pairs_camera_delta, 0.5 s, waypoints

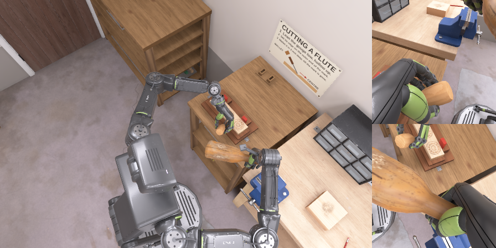R 282 188 1233, -28 67 68, 30 -61 73, 0, tips 15 46 121, 22 48 125, 5 43 122, -13 47 122, -27 48 108. L 185 29 1405, -26 84 47, -94 -32 6, 31, tips 3 -23 123, 21 -68 125, 5 -70 125, -13 -70 122, -27 -66 109. Base. Camera 2278, -2 -42 -91

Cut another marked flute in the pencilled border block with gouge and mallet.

R: position x=+0 y=-1 z=-1 rotation rx=+0.5 ry=-0.9 rz=+0.4 thumb thumb_x=+10 thumb_y=+35 thumb_z=-22 index index_x=-5 index_y=-35 index_z=-25 middle middle_x=+1 middle_y=-7 middle_z=-4 little little_x=+0 little_y=+0 little_z=+0 | L: position x=+0 y=+2 z=+2 rotation rx=+0.4 ry=-2.8 rz=-1.3 grip=-15 thumb thumb_x=+7 thumb_y=-36 thumb_z=-13 index index_x=-1 index_y=+19 index_z=-7 middle middle_x=-1 middle_y=+11 middle_z=-3 ring ring_x=+1 ring_y=+7 ring_z=-2 little little_x=+0 little_y=+1 little_z=+0 | base forward=+0 left=+0 turn_left=+0.0
